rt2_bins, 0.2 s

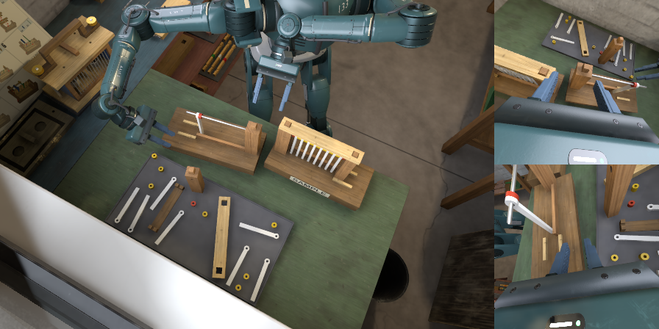R 305 -515 964, 27 66 -70, 88 -46 -10, 28. L 327 -203 1101, 63 -40 -66, -52 -86 2, 68. Base. Camera 825 -390 1907, -37 10 -92, 22 98 1

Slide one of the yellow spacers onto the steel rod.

0 139 117 115 101 139 128 190 128 128 128 128 128 128 98 128 128 128
